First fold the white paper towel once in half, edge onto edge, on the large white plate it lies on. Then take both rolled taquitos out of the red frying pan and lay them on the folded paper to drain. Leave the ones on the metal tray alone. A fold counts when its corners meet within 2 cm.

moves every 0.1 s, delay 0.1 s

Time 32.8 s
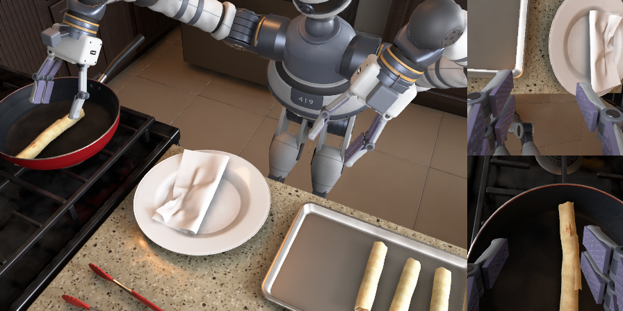C544 R408632423462580454411483543070e444612511 L541621383453588494415457531060e615607419

R485499506503502503500
hold
hold
hold
R500500500
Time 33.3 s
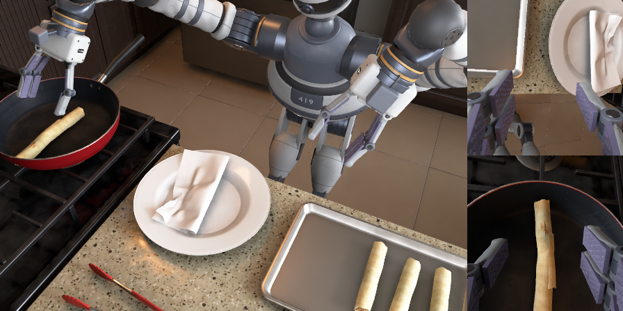C544 R404632425459580457413480544070e444612510 L541621383454588494415457531060e614607419

R500502500500500501492
R498510501
R496520501500500500479
R493530502500499499500
R492534503500499500477
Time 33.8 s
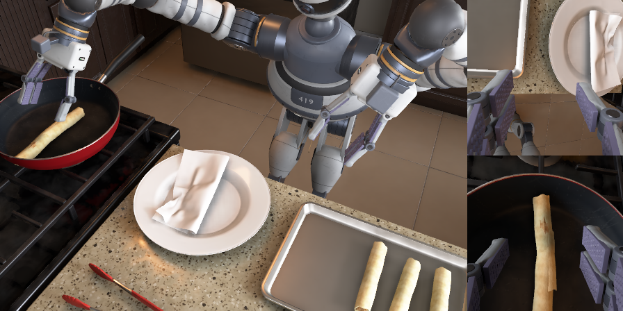C544 R403640425459580456413479544053e442615512 L541621383453588494415457531060e614607419

R493531504500499500500
R495526503
R496519502
R497516501
R498509501
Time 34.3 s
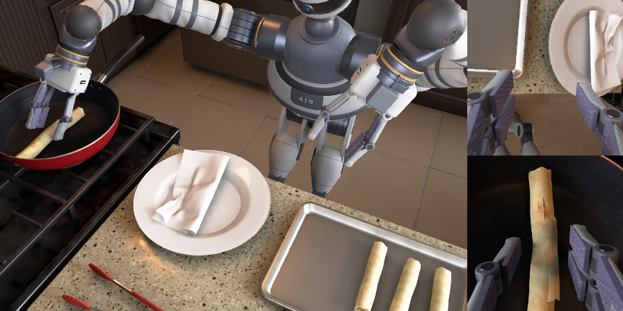C544 R400653427459580456412479543046e438621516 L541621383453588494415457531060e614607419

hold
hold
R501500500500500500476
hold
R500500500
hold
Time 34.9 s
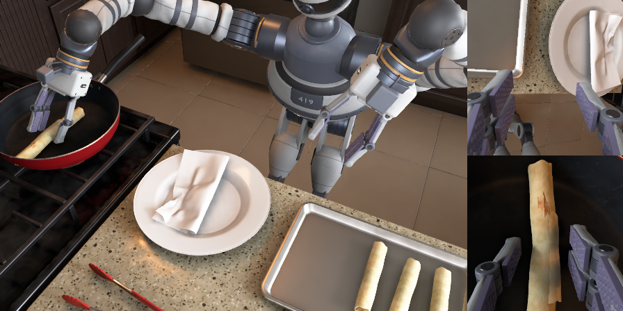C544 R400653427459580456412479543041e438621516 L541621383454588494415457531060e614607419

hold
hold
R500498500
R500490500
R500480500
